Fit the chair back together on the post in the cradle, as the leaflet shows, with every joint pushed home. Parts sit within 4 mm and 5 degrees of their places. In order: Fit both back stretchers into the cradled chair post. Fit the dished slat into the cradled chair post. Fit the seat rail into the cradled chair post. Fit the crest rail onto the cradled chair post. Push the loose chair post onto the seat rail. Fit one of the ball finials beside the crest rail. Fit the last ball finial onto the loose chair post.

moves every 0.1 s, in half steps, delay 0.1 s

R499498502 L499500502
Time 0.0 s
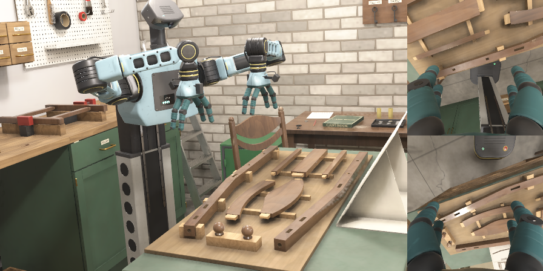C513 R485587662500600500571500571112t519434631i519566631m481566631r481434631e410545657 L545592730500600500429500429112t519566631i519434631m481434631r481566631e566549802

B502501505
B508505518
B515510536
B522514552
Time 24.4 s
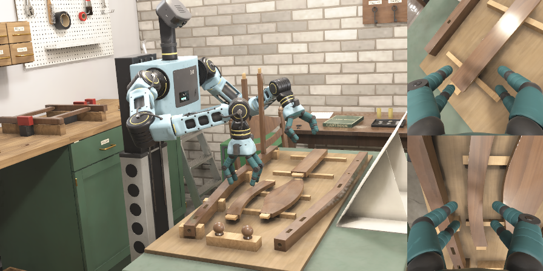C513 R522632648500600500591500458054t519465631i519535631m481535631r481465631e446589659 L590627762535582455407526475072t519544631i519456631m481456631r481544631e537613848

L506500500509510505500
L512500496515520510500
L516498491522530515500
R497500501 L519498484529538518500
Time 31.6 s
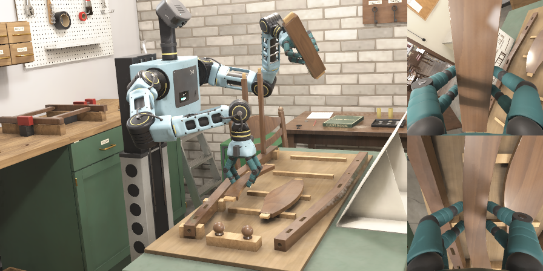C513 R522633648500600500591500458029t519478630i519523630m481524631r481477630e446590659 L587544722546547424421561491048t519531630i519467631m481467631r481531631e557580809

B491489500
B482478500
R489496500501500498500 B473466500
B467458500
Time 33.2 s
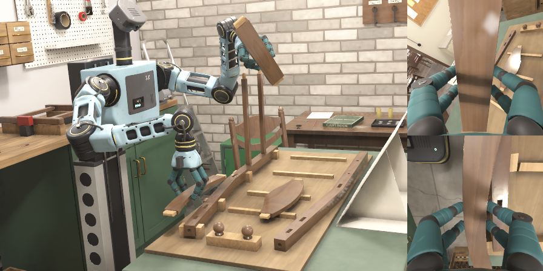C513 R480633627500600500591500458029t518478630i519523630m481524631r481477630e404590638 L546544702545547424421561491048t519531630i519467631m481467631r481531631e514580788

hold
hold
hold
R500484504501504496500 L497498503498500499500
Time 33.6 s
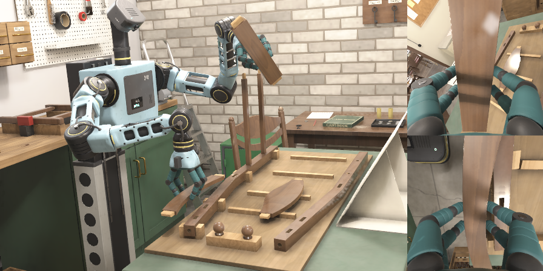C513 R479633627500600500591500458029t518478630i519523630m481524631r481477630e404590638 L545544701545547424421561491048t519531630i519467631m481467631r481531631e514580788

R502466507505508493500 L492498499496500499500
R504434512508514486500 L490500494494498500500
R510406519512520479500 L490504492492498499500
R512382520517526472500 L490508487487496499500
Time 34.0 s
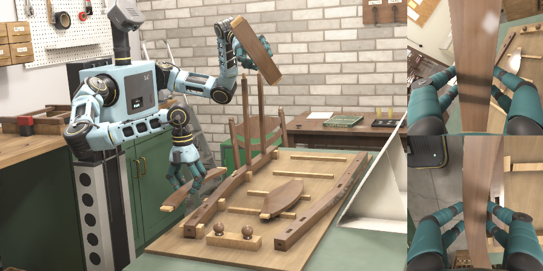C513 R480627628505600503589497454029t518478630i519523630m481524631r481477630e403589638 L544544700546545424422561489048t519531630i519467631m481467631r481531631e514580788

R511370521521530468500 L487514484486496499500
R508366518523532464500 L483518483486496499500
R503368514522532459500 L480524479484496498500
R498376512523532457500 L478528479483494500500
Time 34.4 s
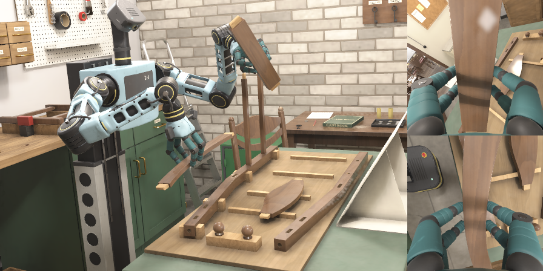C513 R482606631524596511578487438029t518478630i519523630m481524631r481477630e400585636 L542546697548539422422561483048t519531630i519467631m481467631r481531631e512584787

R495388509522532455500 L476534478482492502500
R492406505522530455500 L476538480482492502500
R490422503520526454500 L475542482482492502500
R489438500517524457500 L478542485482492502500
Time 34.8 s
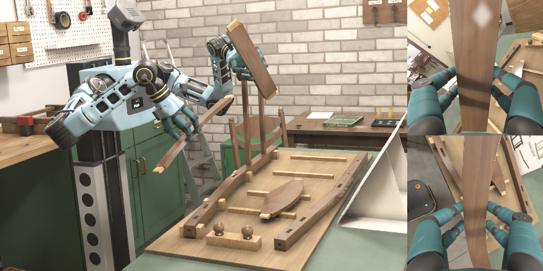C513 R482588632550585516561478424029t518478630i519523630m481524631r481477630e391581636 L539552693551532420423558474048t519531630i519467631m481467631r481531631e509592787

R489452500516522459500 L477546487481490504500
R487466499514522458500 L477550489481488504500
R488478498515522456500 L473556487481486505500
R487490495516526453500 L470564488476484506500
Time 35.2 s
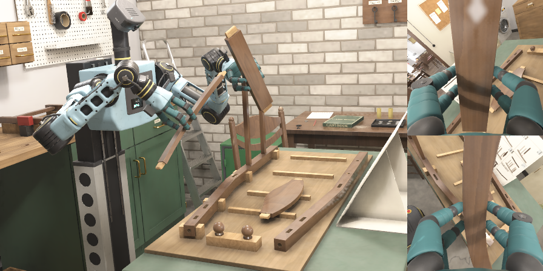C513 R481580632571569515544473415029t518478630i519523630m481524631r481477630e382584639 L535560690556524421424554463048t519531630i519467631m481467631r481531631e504601787

R488500493517530451500 L465570491474480507500e444566506
R492512493517532451500 L463576496471478508500
R498522495516532453500 L461578500470476510500
R504530495516532455500 L462578504470474512500
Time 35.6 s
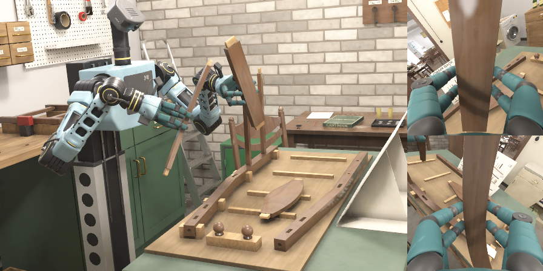C513 R480580630589545507521472406029t518478630i519523630m481524631r481477630e380604649 L530572688564515425427544447048t519531630i519467631m481467631r481531631e496612788

R510536497515532456500 L461578506470472512500
R518540498515532461500 L461574511468470511500e411552504
R523544501516532465500 L463572513468470511500
R532546500515532467500 L464570516468468511500
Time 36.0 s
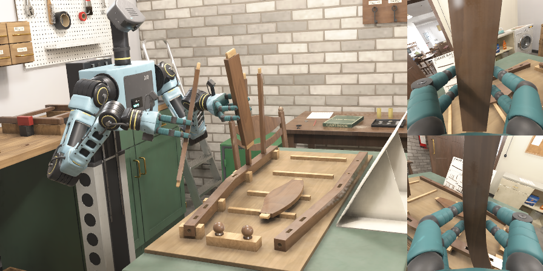C513 R482585628597524495500478402029t518478630i519523630m481524631r481477630e379619666 L525584689573508432433530432048t519531630i519467631m481467631r481531631e481623789

R538546502517532468500 L465568519468468511500
R542544503515530472500 L466562521470468512500
R542538503516526476500 L470556521472470511500e441514496
R535528505512520481500 L478542519477474508500
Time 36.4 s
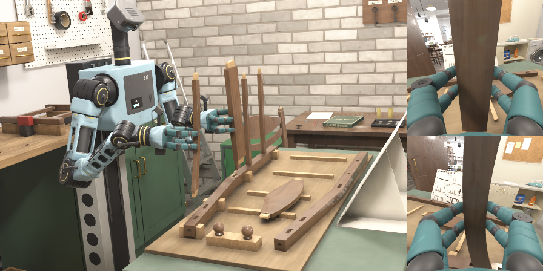C513 R489594627597506476477491403029t518478630i519523630m481524631r481477630e383628681 L519596692585502447447509416048t519531630i519467631m481467631r481531631e466628790

R526518504510514487500 L484528513483482504500
R515510506505508493500 L490514509490490503500
hold
Lt500470490i500549474
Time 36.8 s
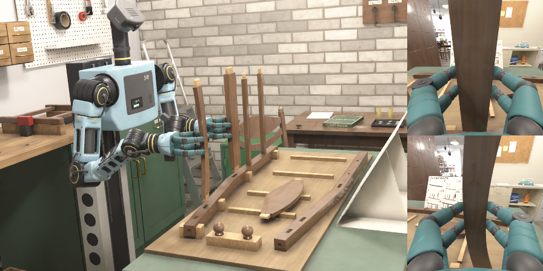C513 R493597627595500469469497405029t518478630i519523630m481524631r481477630e389631690 L517601694590500456456500410048t519531630i519467631m481467631r481531631e461629789

hold
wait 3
L501498503
hold
Rt501528488m499455471
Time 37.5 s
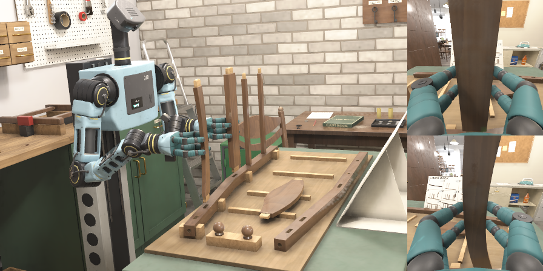C513 R493597627595500469469498405029t518478630i519523630m481524631r481477630e389631690 L517601694590500456456499410048t519531630i519467631m481467631r481531631e460629789

hold
hold
L497504503
L495510502502498501500
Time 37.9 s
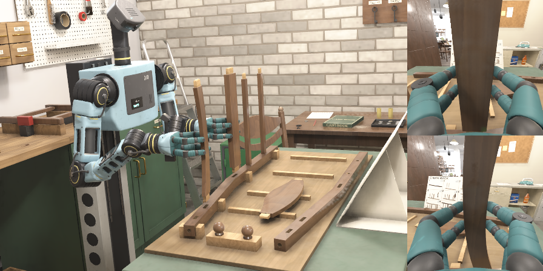C513 R493597627595500469469498405029t519478630i519523630m481524631r481477630e389631690 L517601694590500456456499410048t519531630i519467631m481467631r481531631e461629789

L493518502
L493522502
L494522504
L496522505
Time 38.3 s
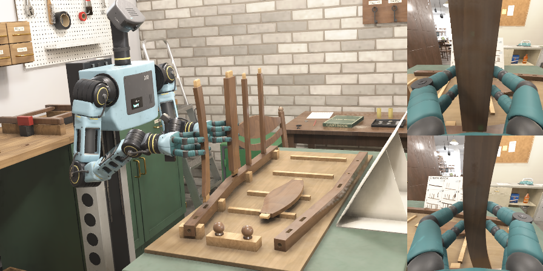C513 R493597627595500469469498405029t519478630i519523630m481524631r481477630e389631690 L516604694590501457457500410048t519531630i519467631m481467631r481531631e460629789

R499498502 L499522504
R499500502 L499522502
R497508503 L499520502
R495518502 L499518504
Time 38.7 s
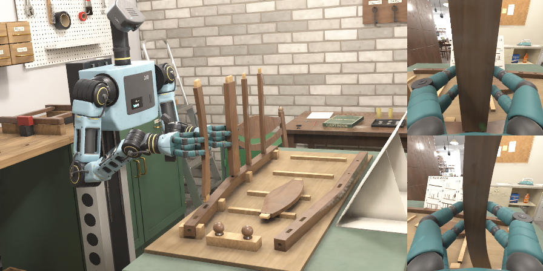C513 R493597627595500469469498405029t519478630i519523630m481524631r481477630e389631690 L516609694590501457457500410048t519531630i519467631m481467631r481531631e459630791

R494522504 L499512504
R495524502 L499506504
R497522503500502500500
R499522502
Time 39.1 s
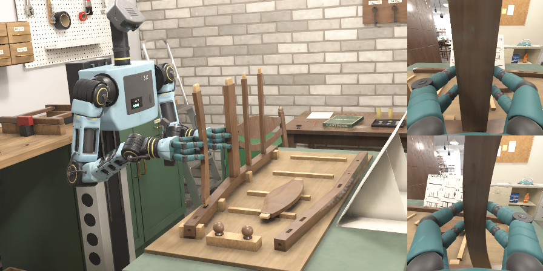C513 R492601627595500469469498405029t519478630i519523630m481524631r481477630e387631691 L516610694590500457457500410048t519531630i519467631m481467631r481532631e459630791

R499522502
R499522502
R499520502
R499516502
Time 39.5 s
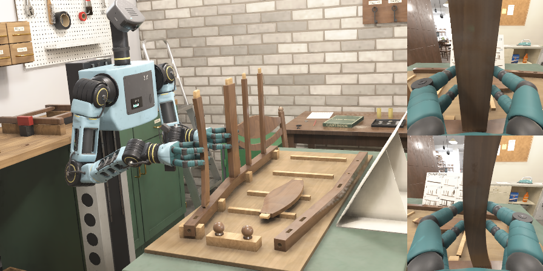C513 R492605627595500468468498405029t519478630i519523630m481524631r481477630e386631692 L516610694590500457457500410048t519531630i519467631m481467631r481531631e459630791

hold
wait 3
R501502503t500514495i500475489m500474489r500525490 Lt500484497i500528492m500527492r500473492
R501500503t499500500i500500499m500501500r500501500 L499502502t500501500i500501500m500501500r500501500
Rt500498500i500502500m500502500r500498500 Lt500502500i500498500m500498500r500502500
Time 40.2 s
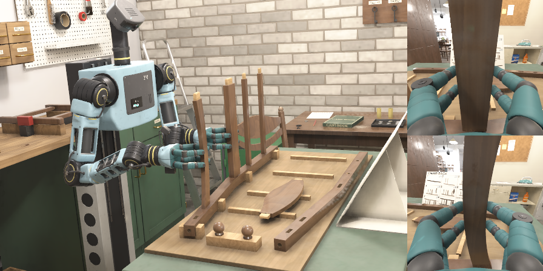C513 R492606627595500468468497405030t519477630i519523630m481524631r481477630e385630692 L516610694590500457457500410049t519532631i519467631m481467631r481532631e459630791

R499500502t500496500i500504500m500504500r500496500 L499502504t500504500i500496500m500496500r500504500
R490500505t500490500i500509500m500508500r500490500 L491502507t500510500i500490500m500490500r500510500
R475500510t500489500i500510500m500510500r500489500 L478500513t500512500i500489500m500489500r500512500
R452496520t500493500i500507500m500506500r500492500 L454498525t500508500i500493500m500492500r500508500
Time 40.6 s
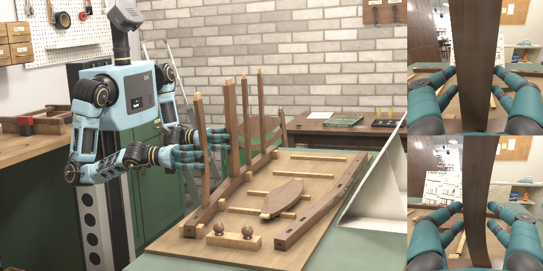C513 R492607627595500468468498405043t519470630i519529630m481530631r481471631e385631692 L515611694590501457457500410062t519539631i519461631m481461631r481539631e459630791

R433492528497498501500t500497500 L436496537t500502500m500497500
R429482533493494502500t500500501i500501501 L431496550500494500500
R438470534485490501500r500500501 L442500561501488503500e467508534
R461452534472482500500 L467504573502478505500
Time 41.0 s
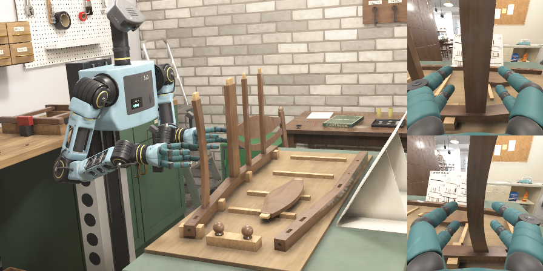C513 R481605631595500469469496405053t519465631i519535631m481535631r481465630e375628695 L505610700591501458458500409072t519544631i519456631m481456631r481544631e454631796

R485436533459476501500 L493506585502470507500
R503424531450470502500 L512508597503462510500
R511420532445468502500 L524510604504458512500
R512420530444466502500 L533510607504456512500
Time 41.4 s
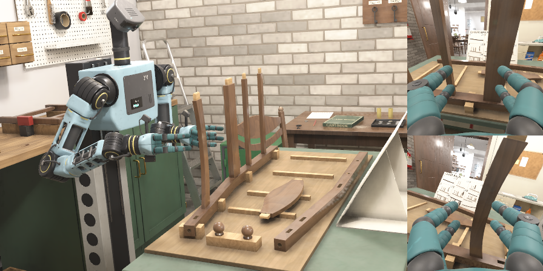C513 R478597636598497480480478405053t519465631i519535631m481535631r481465631e366623689 L503611712595505470470500405072t519544631i519456631m481456631r481544631e449632801

R512422530442466501500t500494500i500506500m500506500r500494500 L538510611505456515500
R511424528439466502500t500482500i500518500m500518500r500482500 L544510614504456517500
R509426527439468502500t500471500i500529500m500529500r500471500 L547508617504456519500e487498512
R508430524437468501500t500478500i500526499m500526500r500474499 L553508617501456520500
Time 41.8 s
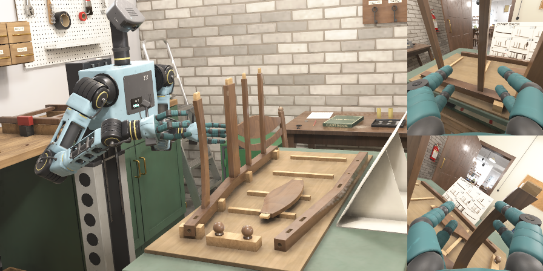C513 R481582641600495504500443418073t519455632i519544632m481544631r481456632e367619677 L510613733599515496496501400072t519544631i519456631m481456631r481544631e445632805

R506434524438468499500t500485499i500517499r500483499 L557508619501458520500
R503440520438468499500 L563506619498462521500
R501442520438468499500 L566504616496464522500
R502448518437468501500 L572500614493468523500
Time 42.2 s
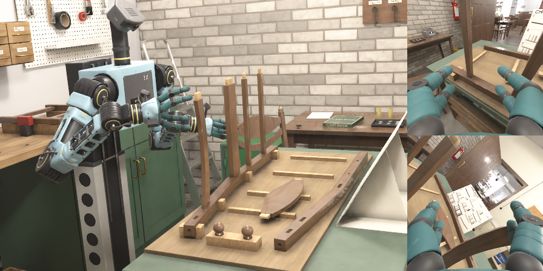C513 R482572645597501523513418444112t519435631i519565631m481565631r481435631e372615665 L520615752595526518518502402072t519544631i519456631m481456631r481544631e444632808

R500452517437470501500 L575498611489472523500e517502489
R501458513438470499500 L581496607484476524500e527502485
R499464513440470500500 L584492599480482524500e536502480
R499470508440468500500 L587488592473488524500e544500470
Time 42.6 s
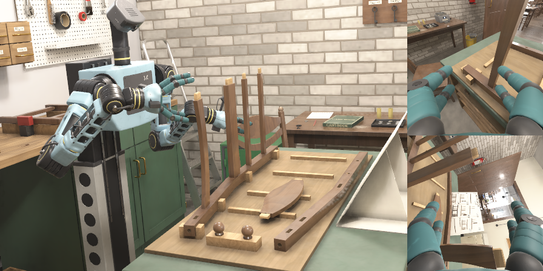C513 R482565648592512537521404480112t519434631i519566631m481566631r481434631e377607653 L533615770587540530533499406072t519544631i519456631m481456631r481544631e445633807

R499476508441468498500 L588482582470492523500e553496463
R498482506442470499500 L587478568463500522500e564494458
R499488504445470498500 L583474556460504519500e573488456
R500494500451472498500 L576470542457510516500e576486459
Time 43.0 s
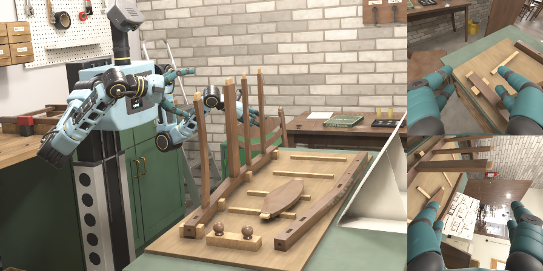C513 R482561649584526547521404517112t519434631i519566631m481566631r481434631e381597645 L547613783579557524537488408072t519544631i519456631m481456631r481544631e454632801

R500498500458476499500 L567470531458512514500
R500500500468482500500 L550474520466514510500
R499500502478488500500 L534480511474510505500
L517486507484506502500
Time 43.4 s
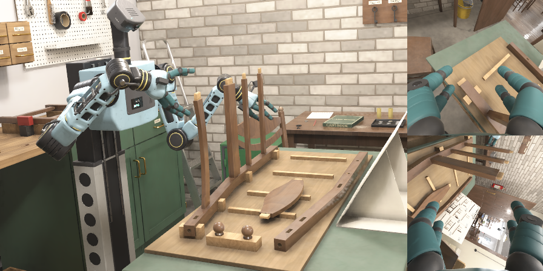C513 R482561648578537551516411542112t519434631i519566631m481566631r481434631e383590640 L558609787575566506533471410072t519544631i519456631m481456631r481544631e466630795

hold
R497498501498498499500
hold
hold
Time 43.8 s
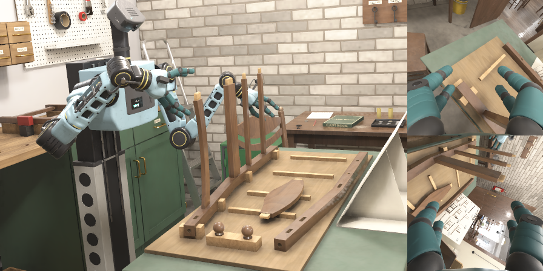C513 R482562648577539551515412545112t519434631i519566631m481566631r481434631e383588640 L560608787574567501531466411072t519544631i519456631m481456631r481544631e469629793

R499500504
B502502500
B508508500
B516517500
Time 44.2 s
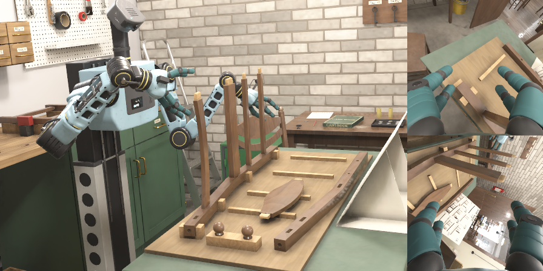C513 R482562648577539551514412545112t519434631i519566631m481566631r481434631e384588640 L560608787574567501531466411072t519544631i519456631m481456631r481544631e469629794

B525526500
B533534500
L507504505 B539540500
B544544500
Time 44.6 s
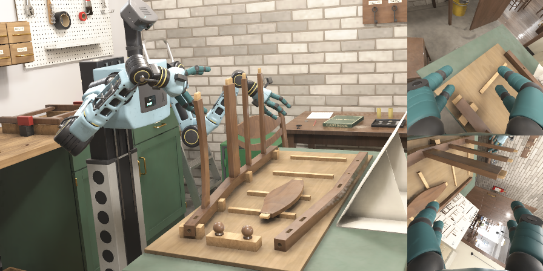C513 R497562654576539551515412545112t519434631i519566631m481566631r481434631e396588644 L575608793574567501531466411072t519544631i519456631m481456631r481544631e482629798

B546547500
B547548500
R499498504 B546548500
B544545500
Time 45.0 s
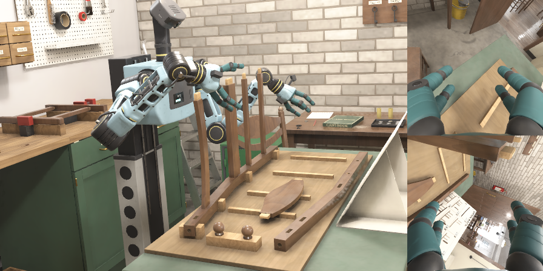C513 R523562663576539551515412545112t519434631i519566631m481566631r481434631e421588653 L601608802574567501531466411072t519544631i519456631m481456631r481544631e507629807

B539540500
B533533500
B526526500
B517518500
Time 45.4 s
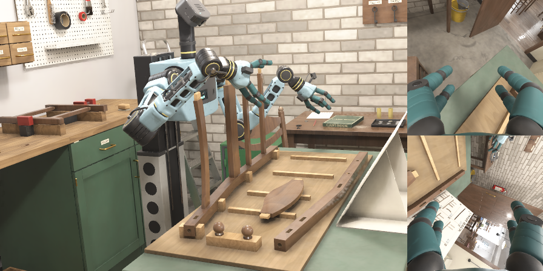C513 R545562671576539551515412545112t519434631i519566631m481566631r481434631e444588661 L622609810574567501531466411072t519544631i519456631m481456631r481544631e529629815

B508509500
hold
hold
hold
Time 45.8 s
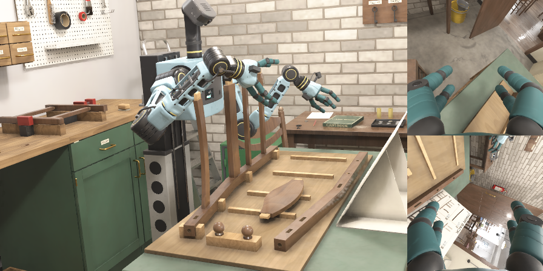C513 R548561673576539551515412545112t519434631i519566631m481566631r481434631e450588664 L626608812574567501531466411072t519544631i519456631m481456631r481544631e535629818

hold
hold
hold
hold
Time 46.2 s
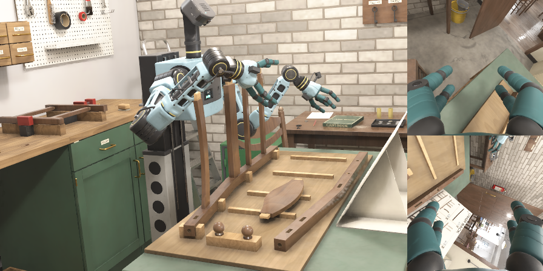C513 R549562673576539551515412545112t519434631i519566631m481566631r481434631e450588664 L626608811574567501531467411072t519544631i519456631m481456631r481544631e535629818

hold
hold
hold
R499500502494496500500
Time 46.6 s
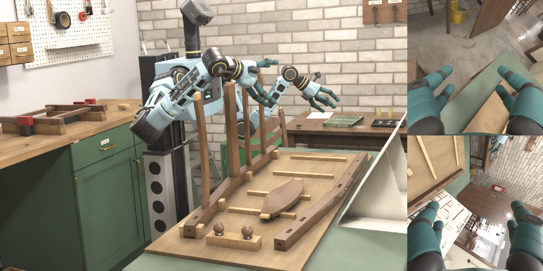C513 R548562672576539551515412545112t519434631i519566631m481566631r481434631e450588664 L626608811574567501531466411072t519544631i519456631m481456631r481544631e535629818

R499502502487492499500
R501508498477484499500
R501514496466476500500
R504522491457470500500
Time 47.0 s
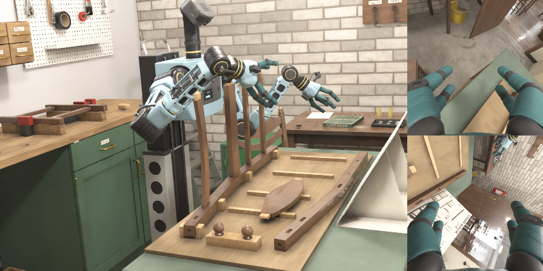C513 R548563672574543552512416553112t519434631i519566631m481566631r481434631e450586663 L626608811574567501531466411072t519544631i519456631m481456631r481544631e535629818

R504530489452464501500
R506538485451460500500
R508546484451458500500
R510554480452458503500
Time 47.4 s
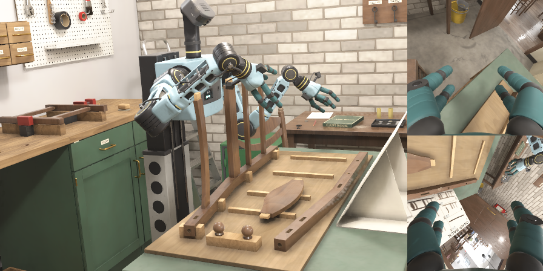C513 R549568670562557553498433574112t519434631i519566631m481566631r481434631e454581660 L626608811574567501531466411072t519544631i519456631m481456631r481544631e535629818

R512560481453456505500
R511566478455456506500
R511572478457454507500
R511578477458454507500
